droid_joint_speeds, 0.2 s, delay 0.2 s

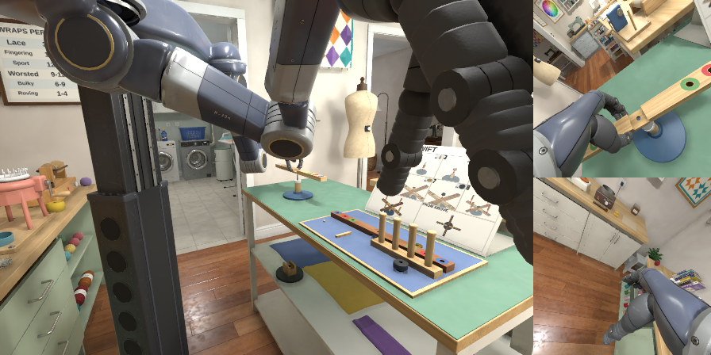R joints -26 69 57 104 -73 -89 1, 467 -394 333, 2 1 -100, 41 -91 0, 96, tips 15 -12 123, 21 106 124, 4 106 125, -13 107 122, -28 104 102. L joints 85 37 6 72 26 -86 -46, 197 708 137, 3 -4 -100, -77 -64 0, 26, tips 15 -25 124, 23 -67 125, 6 -67 125, -10 -43 56, -22 -41 51. Torso joints 678. Base. Camera 409 -523 375, -27 94 -22, 96 27 -4

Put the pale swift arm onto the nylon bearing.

[0.00, 0.00, 0.00, 0.00, 0.00, 0.00, 0.00, 0.00, 0.000, 0.000, 0.000, 0.000, 0.000, 0.000, 0.000, 0.000, 0.000, 0.000, 0.000, 0.000, 0.000, 0.000, 0.000, 0.00, -0.02, 0.00, -0.04, 0.00, 0.06, -0.03, 0.88, 0.000, -0.010, 0.000, 0.002, 0.006, -0.001, 0.000, 0.000, 0.000, 0.000, 0.000, 0.000, 0.000, 0.000, 0.000, 0.000, 0.000, 0.000, 0.00]
